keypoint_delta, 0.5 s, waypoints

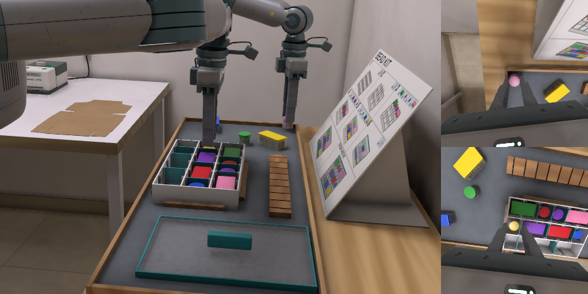R -12 370 1043, 0 100 0, -9 -1 -100, 40. L 202 386 1293, 0 100 0, 8 0 -100, 29. Camera 1228, 1 35 94, 100 -4 0

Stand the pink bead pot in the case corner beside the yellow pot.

R512488389500500493501500508 L443452447497500529502500471
